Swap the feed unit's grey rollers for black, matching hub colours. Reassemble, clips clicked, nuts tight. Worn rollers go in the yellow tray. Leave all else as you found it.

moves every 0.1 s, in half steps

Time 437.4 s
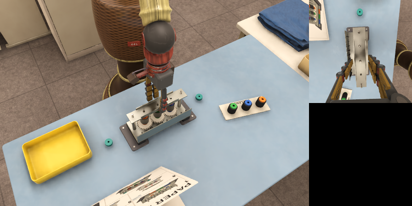C555 R503671369500600500450500586051e486528444

hold
hold
hold
hold
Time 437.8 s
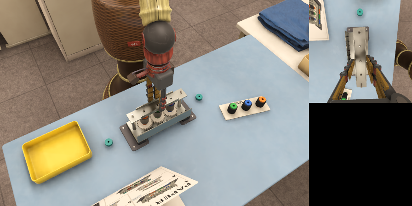C555 R503671369500600500450500586039e486528444

R498478502
R498460502500500500490
R504442494
R513442487
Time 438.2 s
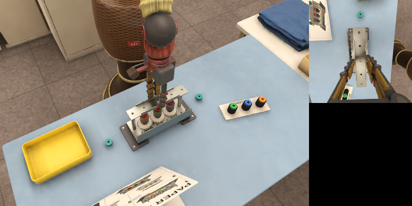C555 R504663369500600500450500586039e486526447

R530458461
R545484440
R556508425
R560522423
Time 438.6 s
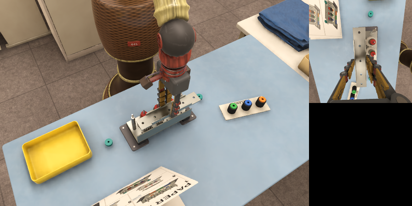C555 R514662355499600501450499586039e490531441

R551542434
R541562448
R526582467
R515590481
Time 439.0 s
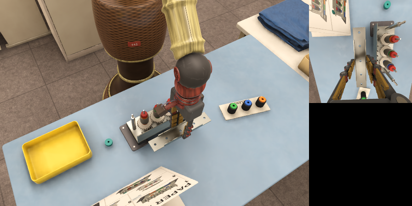C555 R522676345499600501450498586039e496545430

R504594494
R500586500
R496568504
R496548504
